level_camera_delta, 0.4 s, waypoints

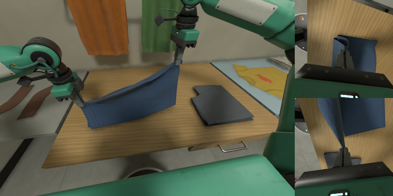R 126 193 402, 0 100 0, -24 0 97, 2. L -285 319 277, 0 100 0, -23 0 97, 4. Base. Head -9 46. Camera 1252, 0 72 70, 100 0 0

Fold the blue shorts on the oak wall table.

R499502505500501500498 L499502504500500500499 E500503
